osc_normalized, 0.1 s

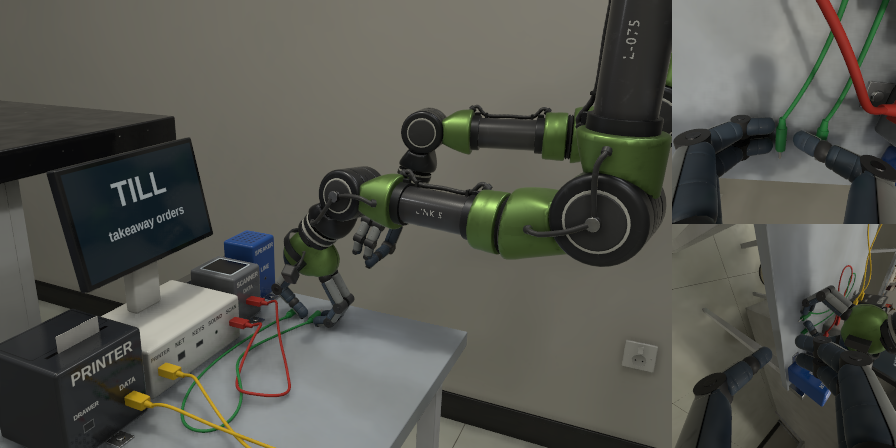R 507 233 72, -12 72 -68, -36 61 71, 25, tips 0 -22 145, 12 20 147, -12 20 147. L 467 369 -1, 3 -3 -100, 86 50 1, 18, tips 0 18 128, 12 -17 130, -12 -18 130. Base. Camera -314 825 461, 80 -51 -31, -54 -84 0

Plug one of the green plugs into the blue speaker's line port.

[0.000, 0.000, 0.000, 0.000, 0.000, 0.000, 0.60, 0.000, 0.000, 0.000, 0.000, 0.000, 0.000, 0.000, 0.000, 0.000, 0.001, 0.001, 0.002, 0.000, 0.000, 0.000, 0.71, 0.000, -0.012, 0.000, 0.000, 0.010, 0.003, 0.000, 0.015, 0.000, 0.000, 0.000, 0.000]
